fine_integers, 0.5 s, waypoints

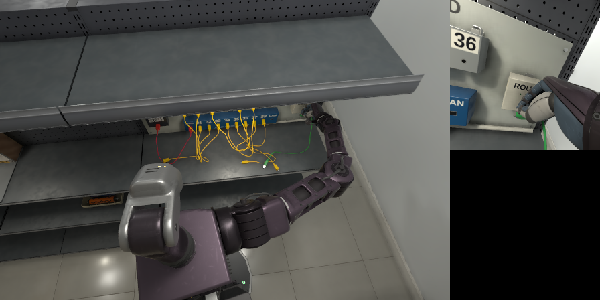R 511 -605 1198, 51 23 -83, 79 -50 35, 0, tips 16 35 103, 16 44 104, 4 45 105, -10 40 101, -23 42 92. Base. Camera -26 -81 2001, 48 -13 -87, -28 -96 -1
51095,-60509,119771,25031,15252,8915,0,1645,3544,10283,1650,4354,10386,374,4487,10501,-1029,4007,10077,-2344,4220,9215,0,0,0

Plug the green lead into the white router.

45248,-60184,112492,25036,15248,8936,58,1541,4922,9667,1709,3726,10144,395,4004,10280,-1026,4024,10087,-2348,4298,9213,10,2,4
